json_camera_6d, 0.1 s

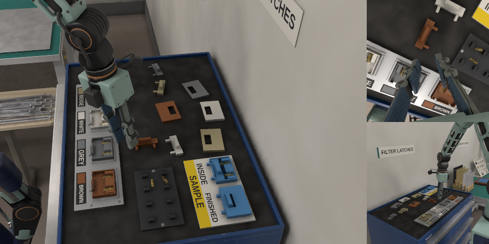R -139 34 936, 15 75 65, 80 29 -52, 32. Camera 716, 2 -74 -67
{"arm": {"position": [-0.139, 0.034, 0.936], "rotation": [0.574, -0.600, 0.557, 0.805, 0.288, -0.519], "gripper": 0.032}}

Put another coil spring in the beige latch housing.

{"arm": {"position": [-0.123, 0.048, 0.921], "rotation": [0.703, -0.526, 0.479, 0.701, 0.394, -0.595], "gripper": 0.032}}
